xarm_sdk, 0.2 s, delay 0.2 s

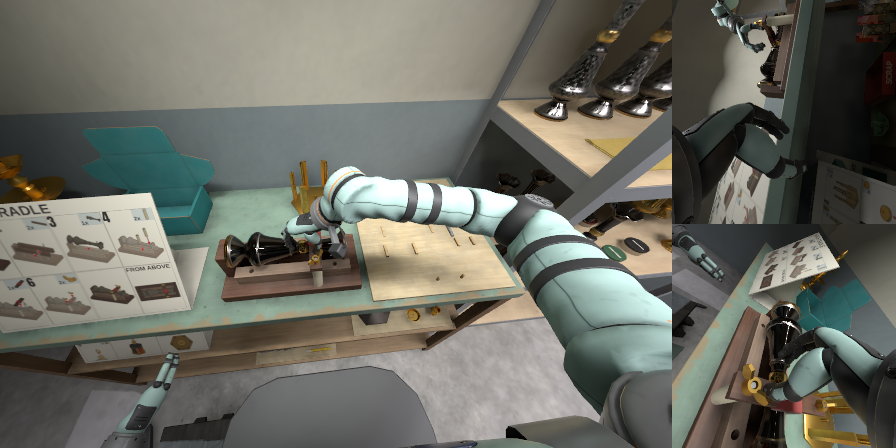R 416 29 959, 0 0 -100, 38 93 0, 41, tips 12 13 104, 17 66 105, 3 67 105. L 245 370 759, 84 22 -50, -53 59 -61, 44, tips 13 -10 104, 17 -67 105, 3 -67 105. Base. Head -6 44. Camera 127 -7 1384, 63 -8 -77, -11 -99 1
right.set_servo_cartesian([415.7, 29.2, 958.6, 180.0, 0.2, 157.7])
right.set_gripper_position(431)
right.move_thumb(11.7, 13.1, 104.2)
right.move_index(17.5, 66.5, 105.5)
right.move_middle(3.1, 66.8, 105.1)
left.set_servo_cartesian([244.9, 370.1, 758.5, -129.3, 37.7, -101.7])
left.set_gripper_position(466)
left.move_thumb(12.9, -10.5, 104.3)
left.move_index(17.5, -67.1, 105.4)
left.move_middle(3.3, -67.5, 105.0)
base.move(0.0, 0.0, 0.0)
head.move(-6.3, 44.3)

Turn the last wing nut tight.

right.set_servo_cartesian([413.5, 26.9, 958.8, 179.9, 0.0, 158.4])
right.set_gripper_position(440)
right.move_thumb(12.6, 12.4, 104.2)
right.move_index(17.5, 66.4, 105.5)
right.move_middle(3.1, 67.5, 104.7)
left.set_servo_cartesian([245.0, 370.1, 758.5, -129.3, 37.7, -101.7])
left.move_thumb(13.0, -10.5, 104.3)
base.move(-0.1, 0.1, 0.0)
